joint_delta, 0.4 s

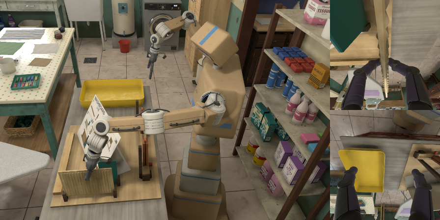R joints 136 40 -124 108 -69 22 50, 423 -298 298, 19 6 -98, -26 97 0, 126, tips 0 -74 146, 0 74 147. L joints 102 38 -125 42 -60 20 26, 563 516 182, 31 8 -95, -25 97 0, 5, tips 0 11 145, 0 -10 146. Torso joints 592. Base. Camera 145 1245 1173, 8 -79 -61, -99 -14 4

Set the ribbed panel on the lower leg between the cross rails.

R500500500501500500501500i500500500 L652564509623407510394495t500472482i500541470 B500500500
